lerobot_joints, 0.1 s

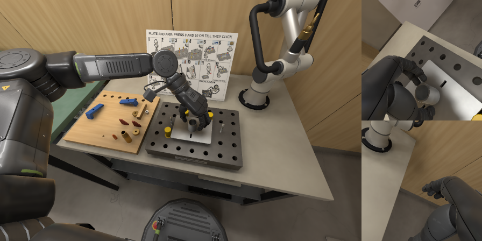R joints 65 114 -33 130 95 -69 37, 349 -422 241, 0 0 -100, 99 -17 0, 96, tips 15 -12 123, 21 106 124, 4 106 125, -13 107 122, -28 104 102. L joints 108 37 -99 102 124 -59 -52, 432 44 106, 0 1 -100, 30 95 1, 47, tips 15 -16 124, 24 -77 125, 7 -78 125, -10 -40 61, -22 -40 55. Torso joints 182. Base. Head 12 44. Camera 153 16 495, 58 15 -80, 20 -98 -4
{"right_j1.pos": 64.8, "right_j2.pos": 113.7, "right_j3.pos": -32.7, "right_j4.pos": 129.7, "right_j5.pos": 94.8, "right_j6.pos": -69.5, "right_j7.pos": 37.1, "right_grip.pos": 100, "right_thumb_x.pos": 15.0, "right_thumb_y.pos": -12.0, "right_thumb_z.pos": 123.1, "right_index_x.pos": 21.1, "right_index_y.pos": 105.6, "right_index_z.pos": 124.2, "right_middle_x.pos": 4.0, "right_middle_y.pos": 106.3, "right_middle_z.pos": 125.3, "right_ring_x.pos": -12.5, "right_ring_y.pos": 106.7, "right_ring_z.pos": 121.6, "right_little_x.pos": -28.1, "right_little_y.pos": 104.4, "right_little_z.pos": 102.2, "left_j1.pos": 107.9, "left_j2.pos": 36.7, "left_j3.pos": -99.4, "left_j4.pos": 102.2, "left_j5.pos": 123.9, "left_j6.pos": -58.9, "left_j7.pos": -52.0, "left_grip.pos": 48, "left_thumb_x.pos": 15.0, "left_thumb_y.pos": -15.9, "left_thumb_z.pos": 123.8, "left_index_x.pos": 23.8, "left_index_y.pos": -77.3, "left_index_z.pos": 125.4, "left_middle_x.pos": 6.5, "left_middle_y.pos": -77.7, "left_middle_z.pos": 125.3, "left_ring_x.pos": -10.0, "left_ring_y.pos": -40.1, "left_ring_z.pos": 61.3, "left_little_x.pos": -21.7, "left_little_y.pos": -39.9, "left_little_z.pos": 55.4, "t1.pos": 182.1, "forward.pos": 0.0, "left.pos": 0.0, "turn_left.pos": 0.0, "pan.pos": 12.0, "tilt.pos": 44.0}

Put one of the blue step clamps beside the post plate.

{"right_j1.pos": 64.8, "right_j2.pos": 113.7, "right_j3.pos": -32.7, "right_j4.pos": 129.7, "right_j5.pos": 94.8, "right_j6.pos": -69.6, "right_j7.pos": 37.1, "right_grip.pos": 100, "right_thumb_x.pos": 14.9, "right_thumb_y.pos": -12.0, "right_thumb_z.pos": 123.1, "right_index_x.pos": 21.1, "right_index_y.pos": 105.6, "right_index_z.pos": 124.3, "right_middle_x.pos": 3.9, "right_middle_y.pos": 106.3, "right_middle_z.pos": 125.3, "right_ring_x.pos": -12.6, "right_ring_y.pos": 106.7, "right_ring_z.pos": 121.6, "right_little_x.pos": -28.2, "right_little_y.pos": 104.3, "right_little_z.pos": 102.2, "left_j1.pos": 107.9, "left_j2.pos": 36.7, "left_j3.pos": -99.4, "left_j4.pos": 102.2, "left_j5.pos": 123.9, "left_j6.pos": -58.9, "left_j7.pos": -52.1, "left_grip.pos": 48, "left_thumb_x.pos": 15.2, "left_thumb_y.pos": -15.6, "left_thumb_z.pos": 123.8, "left_index_x.pos": 23.7, "left_index_y.pos": -77.0, "left_index_z.pos": 124.9, "left_middle_x.pos": 6.5, "left_middle_y.pos": -77.3, "left_middle_z.pos": 125.2, "left_ring_x.pos": -10.2, "left_ring_y.pos": -40.2, "left_ring_z.pos": 64.0, "left_little_x.pos": -21.6, "left_little_y.pos": -39.7, "left_little_z.pos": 58.0, "t1.pos": 182.1, "forward.pos": 0.0, "left.pos": 0.0, "turn_left.pos": 0.0, "pan.pos": 11.9, "tilt.pos": 44.0}
